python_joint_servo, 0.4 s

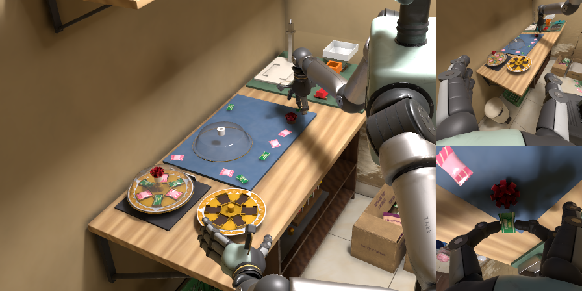R joints 15 23 55 65 -3 -90 12, 363 -712 60, 2 -4 -100, 39 -92 5, 21, tips 0 -22 129, 23 92 138, 0 16 131, -23 92 138. L joints -36 59 34 112 -58 44 105, 403 308 351, 34 -91 -22, -91 -26 -32, 126, tips 0 76 145, 23 -74 147, 0 -74 147, -23 -74 147. Torso joints 887. Camera 170 1180 1230, 23 -79 -57, -97 -22 -8
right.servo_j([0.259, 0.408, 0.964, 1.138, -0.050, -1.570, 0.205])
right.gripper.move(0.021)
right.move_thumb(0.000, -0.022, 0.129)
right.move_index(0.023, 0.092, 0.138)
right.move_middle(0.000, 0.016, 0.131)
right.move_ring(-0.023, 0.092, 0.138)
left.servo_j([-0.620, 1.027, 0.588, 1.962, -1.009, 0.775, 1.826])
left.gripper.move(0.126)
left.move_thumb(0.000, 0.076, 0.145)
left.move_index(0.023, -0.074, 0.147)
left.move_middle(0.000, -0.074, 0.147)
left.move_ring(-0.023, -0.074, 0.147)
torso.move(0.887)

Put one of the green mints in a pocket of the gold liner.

right.servo_j([0.169, 0.201, 0.842, 1.492, -0.062, -1.711, 0.220])
right.gripper.move(0.006)
right.move_thumb(0.000, -0.020, 0.128)
right.move_index(0.023, 0.091, 0.138)
right.move_middle(0.000, 0.013, 0.129)
right.move_ring(-0.023, 0.091, 0.138)
